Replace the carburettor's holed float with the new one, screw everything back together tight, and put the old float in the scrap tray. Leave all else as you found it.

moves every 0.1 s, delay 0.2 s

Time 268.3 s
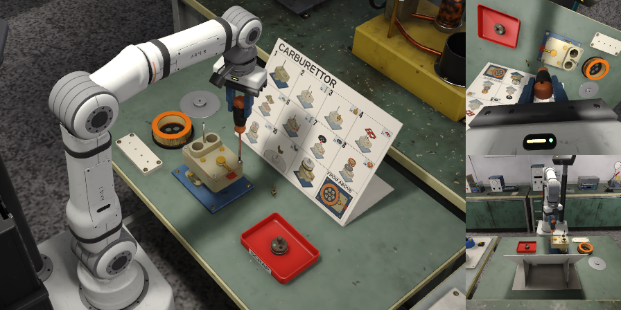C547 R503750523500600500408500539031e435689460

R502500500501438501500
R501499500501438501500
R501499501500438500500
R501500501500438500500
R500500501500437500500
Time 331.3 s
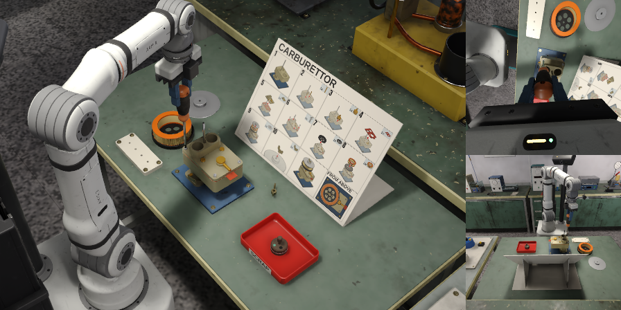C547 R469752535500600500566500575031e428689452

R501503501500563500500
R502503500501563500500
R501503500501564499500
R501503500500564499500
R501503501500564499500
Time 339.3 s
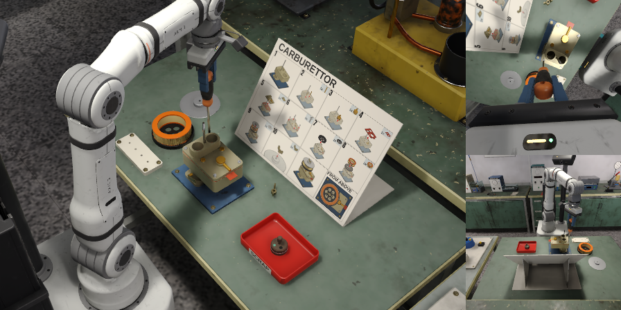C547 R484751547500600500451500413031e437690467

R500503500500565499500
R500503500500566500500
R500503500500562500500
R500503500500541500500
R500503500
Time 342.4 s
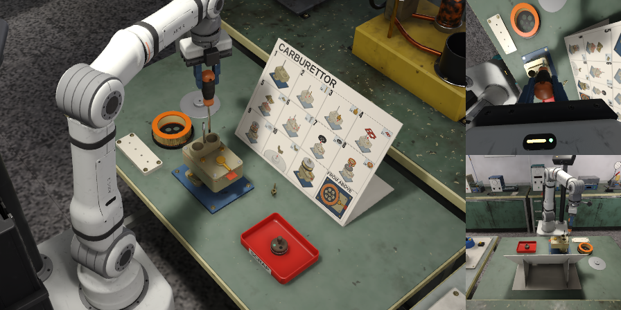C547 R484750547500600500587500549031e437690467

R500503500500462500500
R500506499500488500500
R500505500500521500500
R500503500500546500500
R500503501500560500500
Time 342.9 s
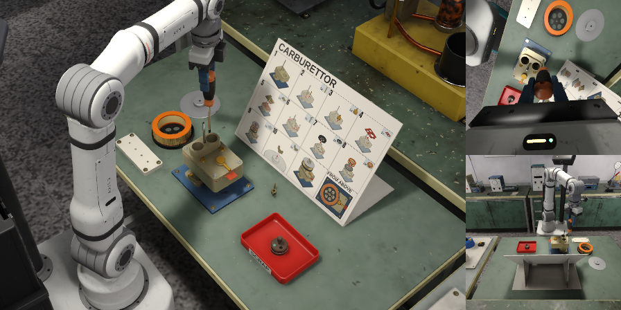C547 R484751547500600500530500595031e437690467

R500503501500563499500
R500503501500563499500
R500503501500563500500
R501503501500563500500
R500503501500564500500
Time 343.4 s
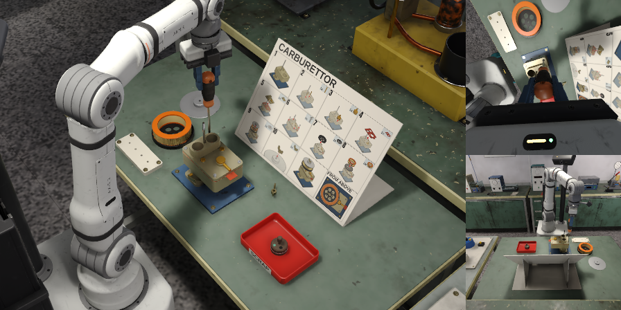C547 R484751547500600500594500534031e437690467

R500503501500564499500
R500503500500563499500
R501503500500563499500
R501503500500564500500
R501503500500564499500
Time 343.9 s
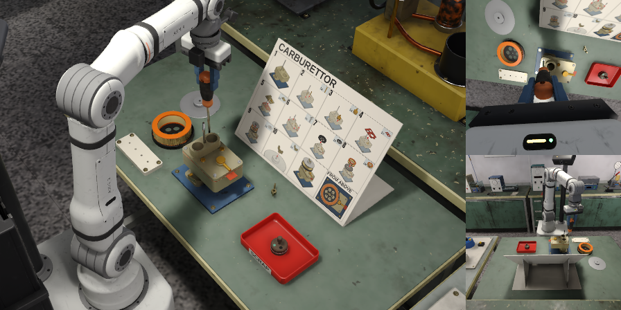C547 R484751547500600500574500433031e437690468

R501503500500563499500
R501503500500563499500
R501503500500564499500
R500503500500564499500
R500503500500563499500
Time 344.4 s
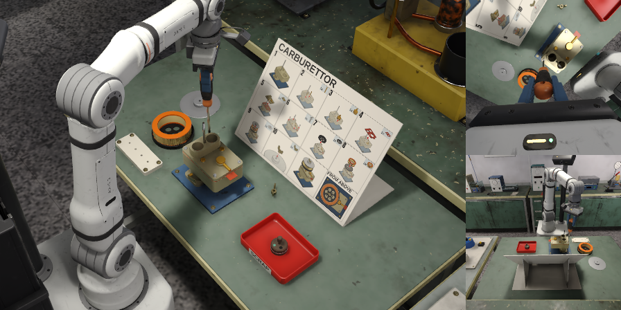C547 R484751547500600500476500403031e437690468

R500503500500563499500
R500503500500563500500
R500503499500564500500
R500503499500560500500
R500503500500540500500
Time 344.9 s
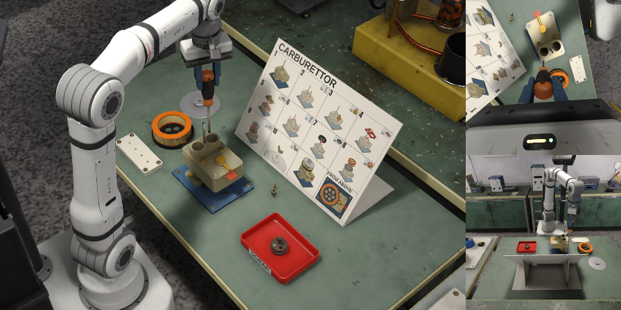C547 R484751547500600500403500475031e437690467

hold
R500503500500504500500
hold
hold
R500499501
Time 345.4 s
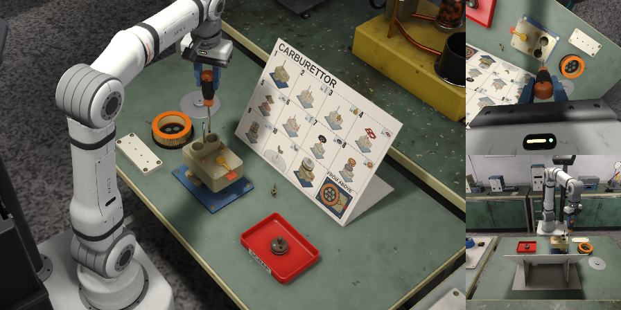C547 R484751547500600500405500531031e437690467

R500496501500496500500
R500496500500476500500
R500497500500454500500
R500499500500441501500
R500500501500438501500
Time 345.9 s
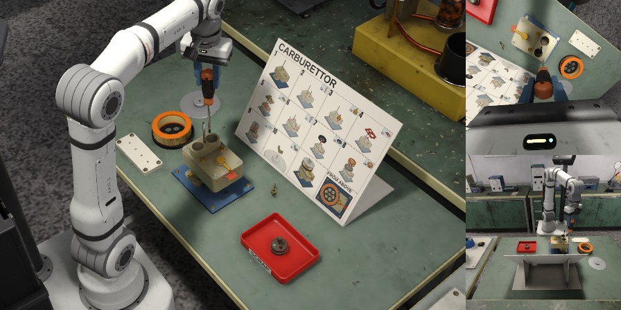C547 R484750547500600500402500519031e436690467

R500500500500438501500
R500500500500438500500
R500499500500438500500
R500499500500438501500
R500499500500438501500
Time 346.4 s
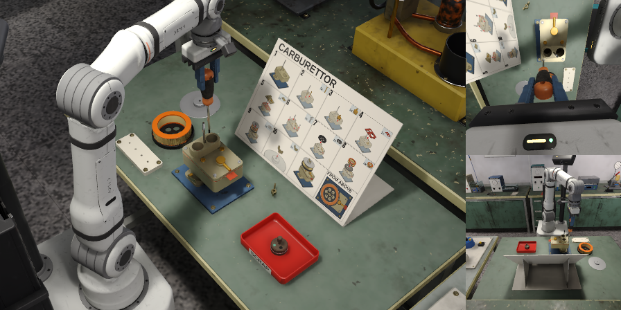C547 R484750547500600500434500425031e437690467

R500500501500437501500
R500500500501437501500
R500500500500438501500
R500500500500438500500
R499500500500438500500
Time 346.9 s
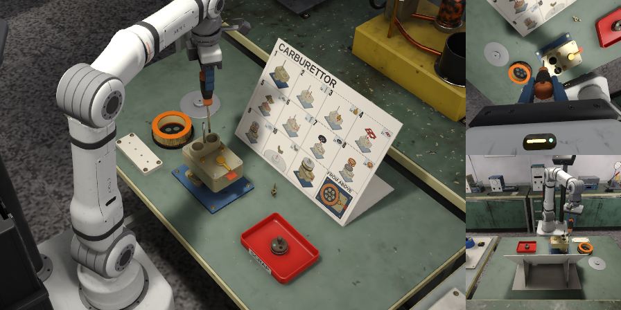C547 R484750547500600500535500406031e437690468

R499499500500437501500
R499499499500437501500
R500500500500438500500
R500500500501438500500
R500499500501438501500
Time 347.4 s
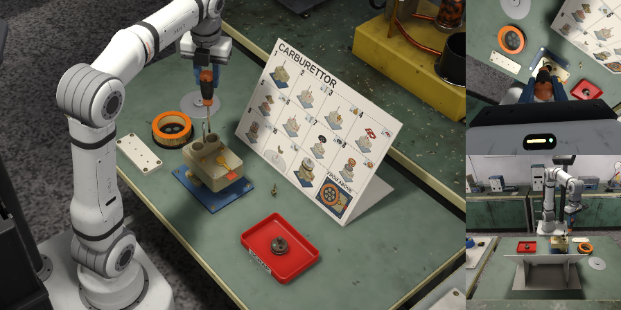C547 R484750547500600500599500487031e437690468

R500499499500438501500
R500500499500438500500
R500500500500441500500
R500503500500461500500
R500506500500487500500
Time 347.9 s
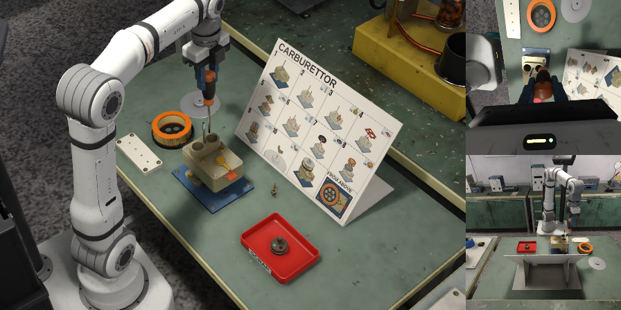C547 R484750547500600500559500581031e437690467

R500505500500521500500
R500503500500546500500
R500503501500560500500
R500503501500563499500
R500503501500563499500
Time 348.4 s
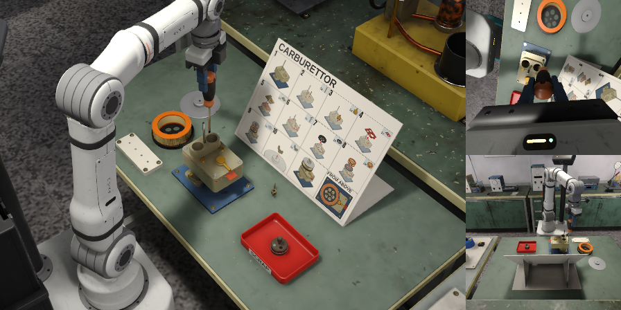C547 R484751547500600500555500584031e437690467

R500503501500563499500
R501503500501564499500
R501503500501564499500
R501503501501564500500
R501503501500563500500
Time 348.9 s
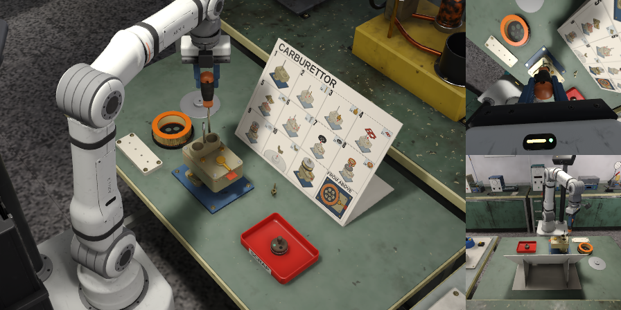C547 R484751547500600499600500492031e437690467

R501503501500563499500
R500503500500564499500
R501503500500564499500
R501503500500563499500
R501503500500563499500
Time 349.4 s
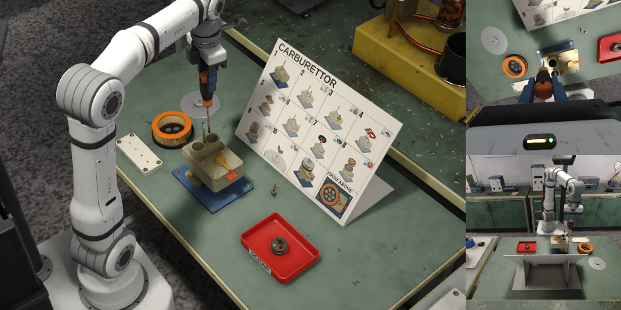C547 R484751547500600500540500408031e437690468

R501503500500564499500
R501503500500564499500
R501503500500564499500
R500503499500563499500
R500503499500563499500
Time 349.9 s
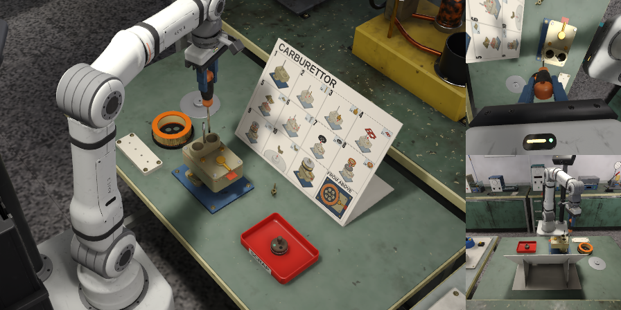C547 R484751547500600500438500422031e437690468

R500503500500563499500
R500503500500560500500
R500503500500540500500
R500503500500518500500
hold
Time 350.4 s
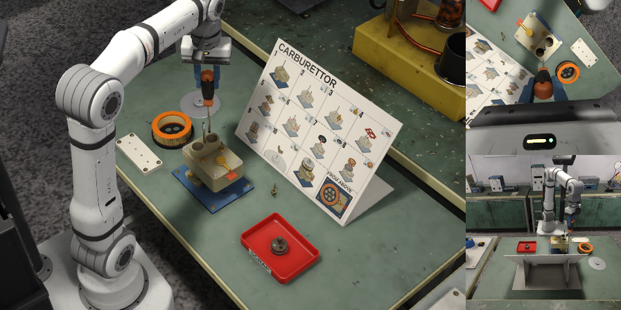C547 R484751547500600500401500516031e437690467

hold
hold
R500499500
R500496500500496500500
R500496500500476500500
R500497500500454500500
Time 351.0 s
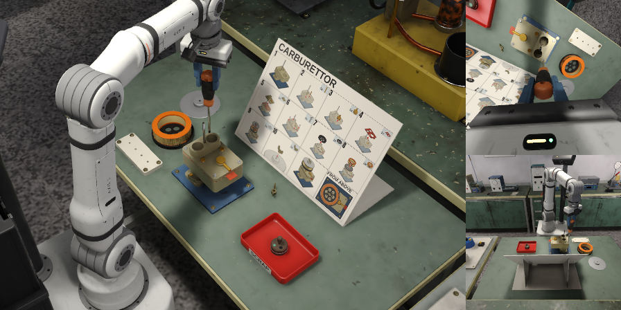C547 R484751547500600500405500531031e436690467

R500499500500441501500
R500500500500438501500
R500500500500438501500
R500500501500438500500
R500499501500438501500
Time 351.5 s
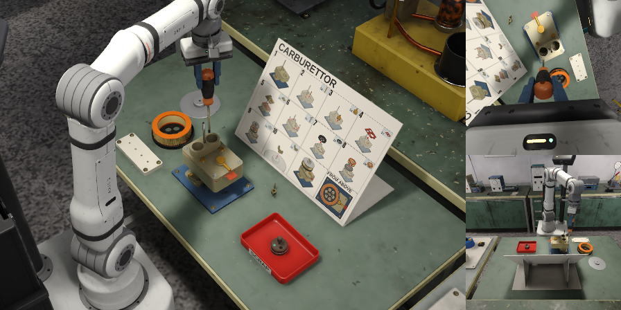C547 R484750547500600500409500459031e437690467

R500499500500438501500
R500499500500438501500
R500500500501437500500
R500500500501437501500
R500500500500438501500
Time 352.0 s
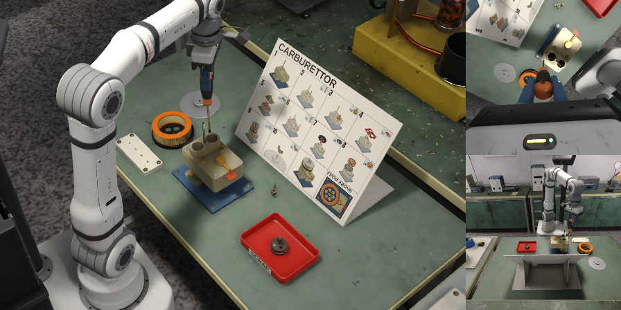C547 R484750547500600500492500400031e437690467

R500500500500438500500
R499500500500438500500
R499499500500437500500
R499499500500437501500
R500500500500438501500
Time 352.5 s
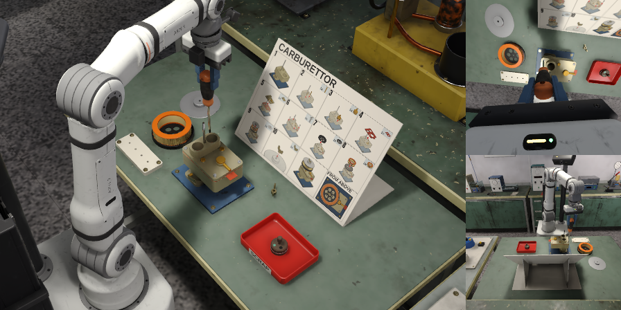C547 R484750547500600500584500446031e437690467

R500500499500438500500
R500500499501438500500
R500499500500437500500
R500499499500438501500
R500500500500442501500
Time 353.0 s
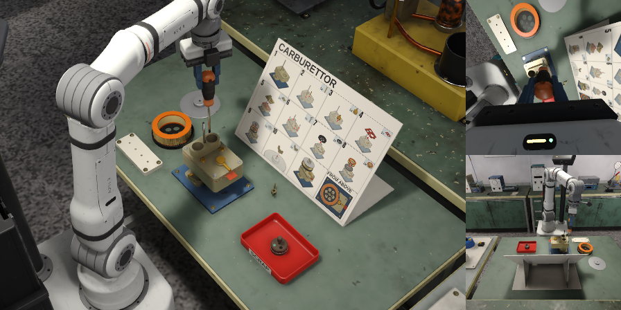C547 R484750547500600500587500549031e436690467

R500503500501462500500
R500506500500487500500
R500505500500520500500
R500503501500546500500
R500503500500560499500
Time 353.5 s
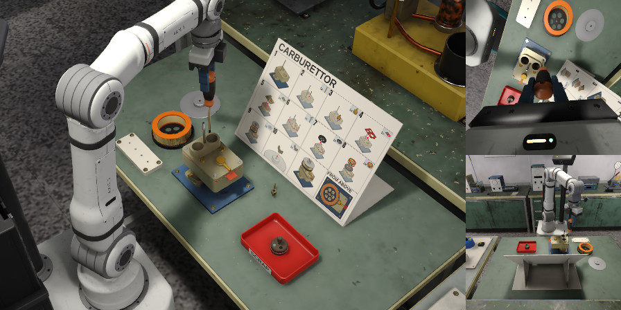C547 R484751547500600500530500596031e437690467

R500503501500563499500
R500503501500563499500
R500503501500564500500
R500503501500564500500
R501503500501564499500
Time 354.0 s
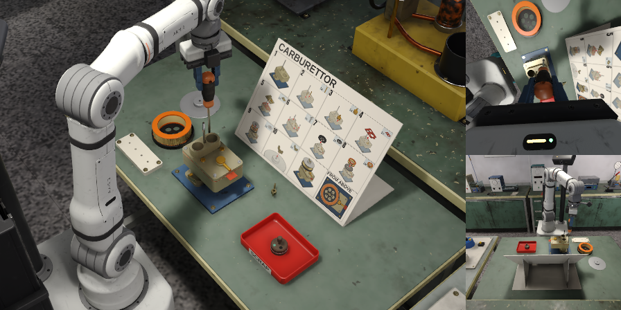C547 R484751547500600500594500534031e437690467

R501503500500563499500
R501503500500563499500
R501503501500563500500
R501503500500564499500
R501503500500564499500
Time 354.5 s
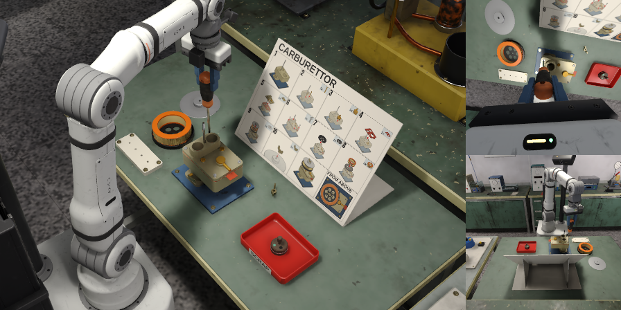C547 R484751547500600500574500433031e437690468

R501503500500563499500
R501503500500563499500
R501503500500564499500
R500503500500564499500
R500503500500563499500
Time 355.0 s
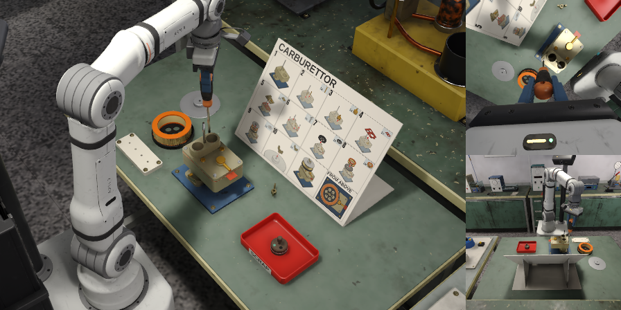C547 R484751547500600500476500403031e437690468

R500503500500563499500
R500503499500564499500
R500503499500564500500
R500503500500559500500
R500503500500539500500
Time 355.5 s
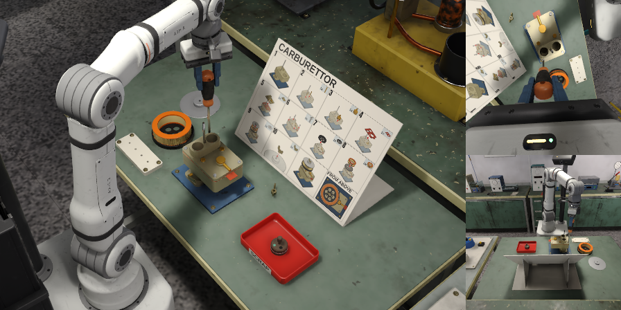C547 R484751547500600500403500475031e437690467

R500503500500517500500
R500503500500504500500
hold
hold
R500499500
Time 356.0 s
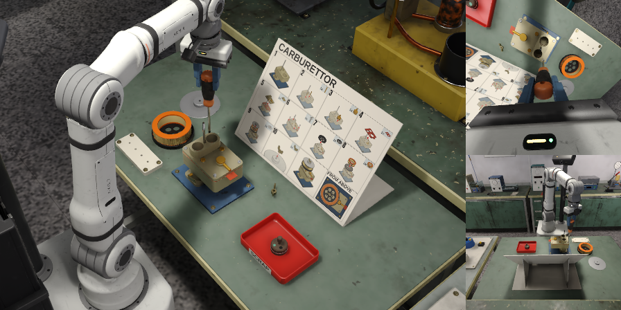C547 R484751547500600500405500530031e436690467

R500496500500497500500
R500496500500477500500
R500497500500454500500
R501499500500441501500
R501500501500438501500
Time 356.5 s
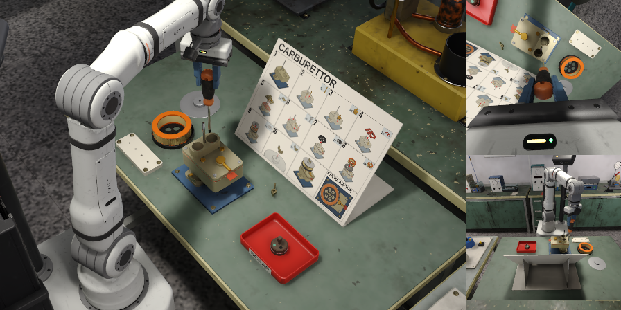C547 R484751547500600500402500520031e436690467

R500500500500438501500
R500499500500438500500
R500499500500438501500
R500500501500437501500
R500500501500437501500
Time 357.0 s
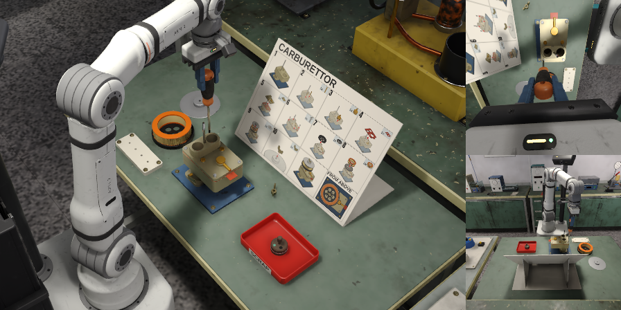C547 R484750547500600500434500425031e437690467

R499500500501438500500
R499499500501438501500
R499500500500438501500
R500500500500437500500
R500500500500437500500
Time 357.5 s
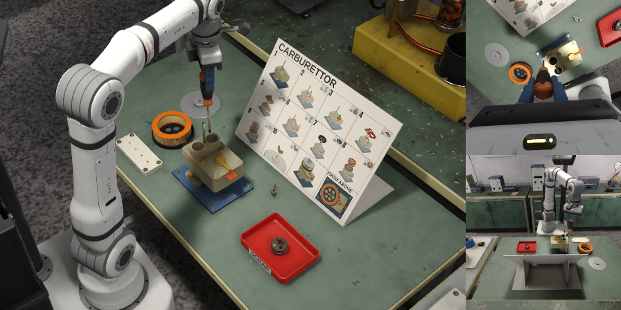C547 R484750547500600500535500406031e437690467

R499499499500438500500
R500499500500438500500
R500500500500438501500
R500499499500437501500
R500500500500438500500
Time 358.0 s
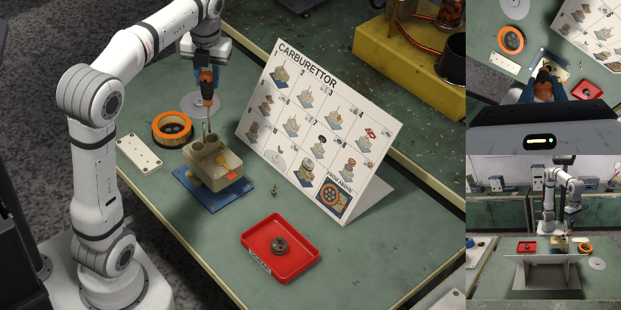C547 R484750547500600500599500486031e437690467

R499499499501438500500
R499500499500438500500
R500500499500441501500
R500503500500461501500
R500506500500488500500
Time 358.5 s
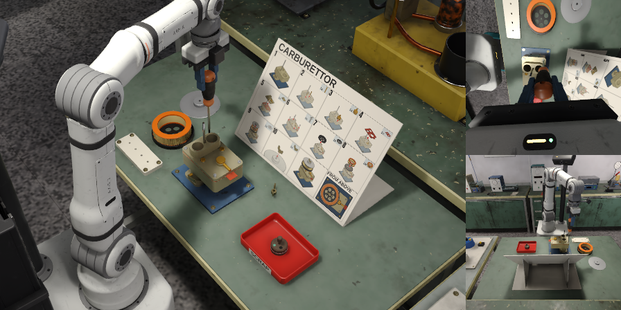C547 R484750547500600500559500581031e436690467

R500505500500521499500
R500503500500546500500
R501503501500560500500
R500503501500563500500
R500503501500563499500
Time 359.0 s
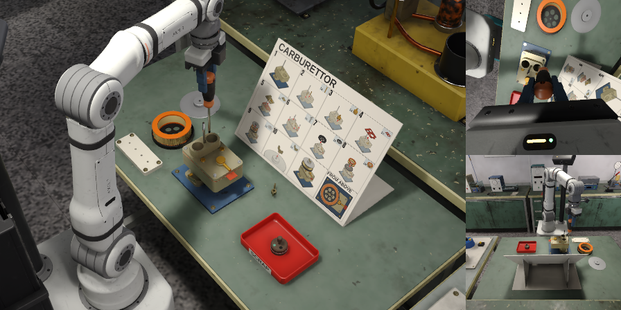C547 R484751547500600500555500584031e436689467

R500503501500563500500
R501503501500563500500
R501503501500564500500
R500503501500564499500
R500503500500564499500
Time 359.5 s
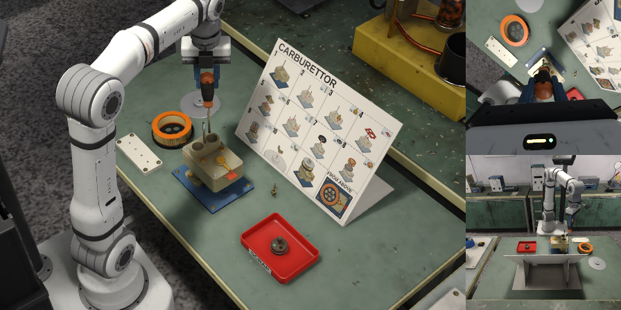C547 R484752547500600500600500492031e437690468

R501503500500563499500
R501503500500563500500
R501503500500563500500
R501503500500564499500
R500503500500564499500
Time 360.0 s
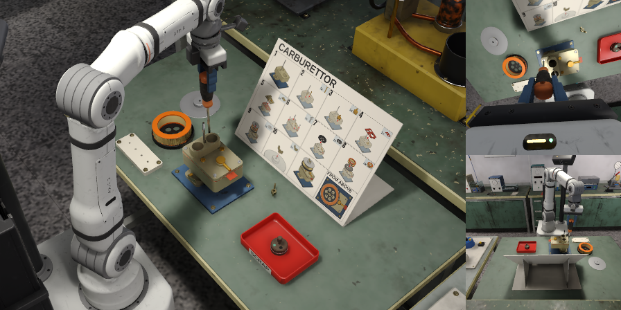C547 R484752547500600500540500408031e437690468

R501503500500564499500
R501503500500563499500
R500503500500563499500
R500503500500563499500
R500503500500564499500
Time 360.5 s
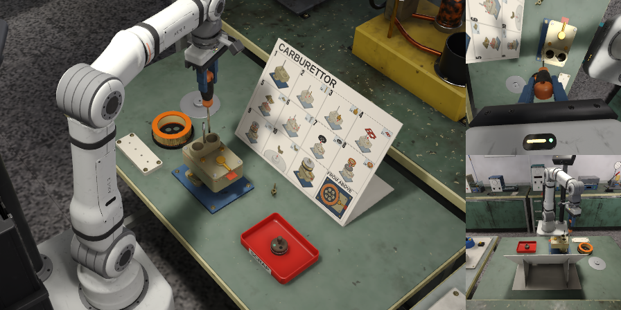C547 R484752547500600500438500422031e437690467

R500503500500564500500
R500503500500560500500
R500503500500539500500
R500503500500517500500
hold
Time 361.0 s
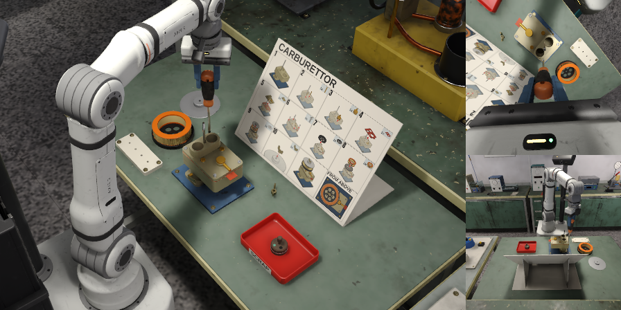C547 R484752547500600500401500517031e437690467

hold
R500499500
R500496500500497500500
R500496500500477500500
R500497500500454500500
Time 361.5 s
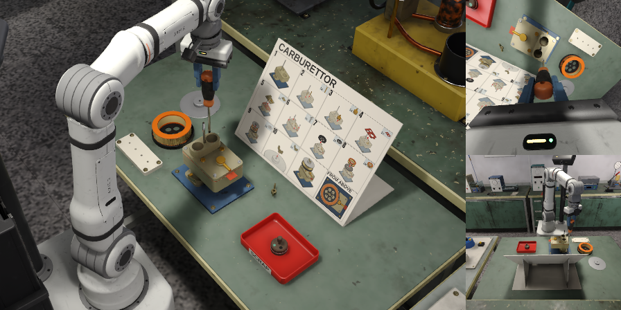C547 R484751547500600500405500531031e437690467

R500499500500441501500
R500499501500438501500
R501500500500438501500
R500500500501437500500
R500500500501438501500
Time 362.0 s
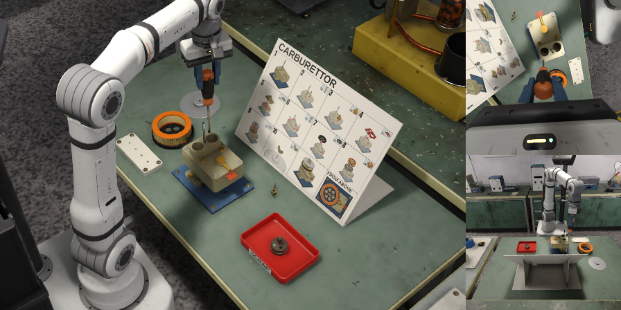C547 R484750547500600500414500450031e437690467

R500499500500438501500
R500500501500438500500
R500500501500437500500
R499499500500437500500
R500499500500438501500
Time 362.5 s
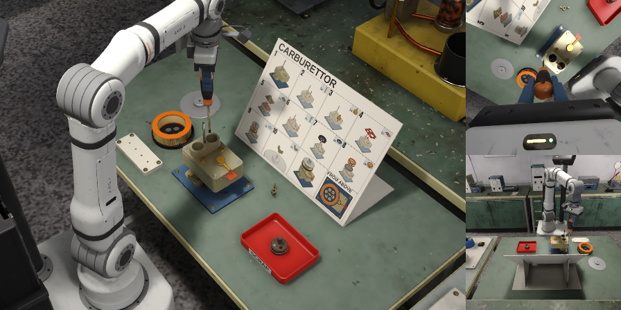C547 R484751547500600500503500400031e437690467

R500500500500438501500
R499500500500438501500
R499500500500437500500
R499499500500437500500
R500499499500438500500
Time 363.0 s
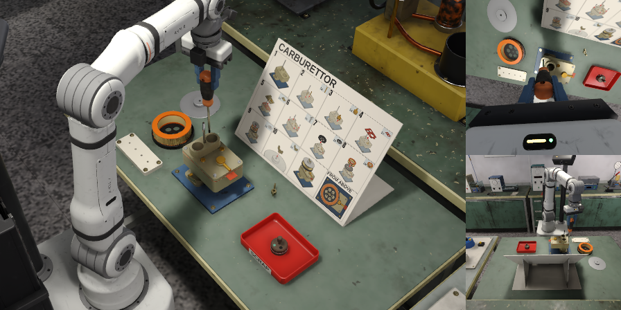C547 R484751547500600500590500456031e437690468

R500500499500438501500
R500500499500438501500
R500500500501437501500
R500499500501437500500
R500500499501442500500
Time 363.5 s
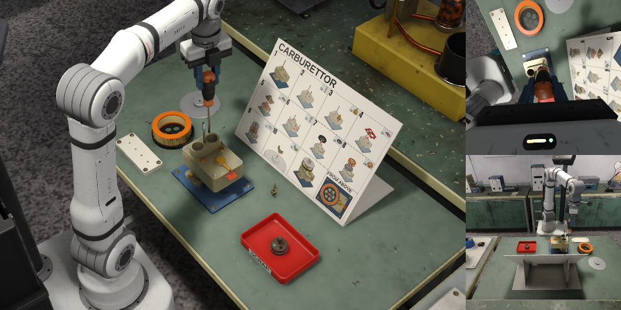C547 R484751547500600499581501558031e437690467

R500503499500462500500
R500506500500488500500
R500505500500521500500
R500502501500546500500
R500503501500560500500
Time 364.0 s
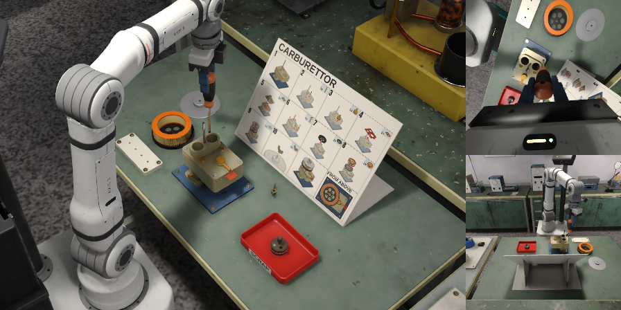C547 R484752547500600500532500595031e436690467

R500503501500563500500
R500503501500563499500
R500503501500563500500
R501503501500563500500
R501502501500564500500
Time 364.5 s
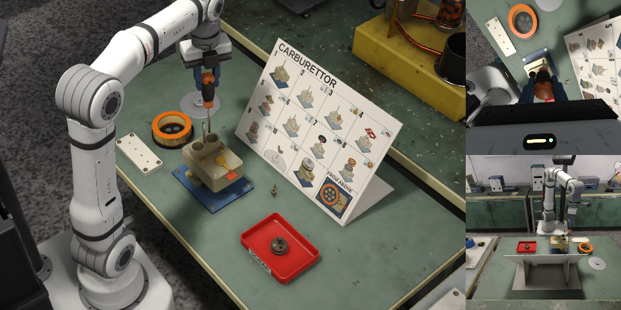C547 R484752547500600500597500524031e436690467

R500503501500564499500
R500503501500564499500
R500502500500563499500
R501502500500563500500
R501502500500563500500
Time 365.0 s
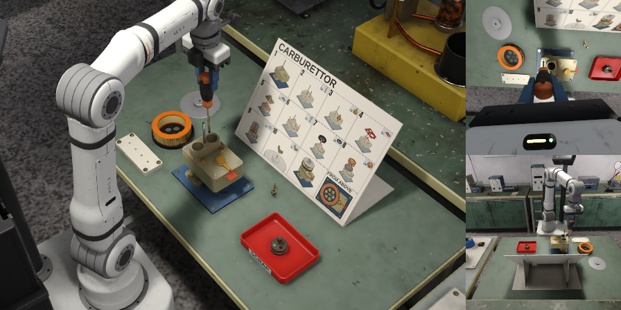C547 R484752547500600500566500425031e437690468

R501503500500564499500
R500502500500564499500
R500502500500563499500
R501502500500563499500
R500503499500564499500
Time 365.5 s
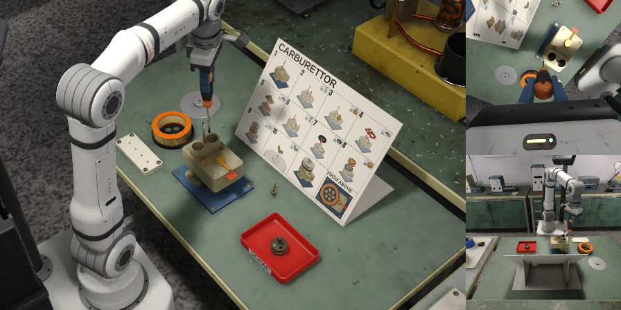C547 R484752547500600500466500406031e437690468

R500503499500564499500
R500503499500563499500
R500503500500563500500
R501503500500560500500
R500502500500540500500
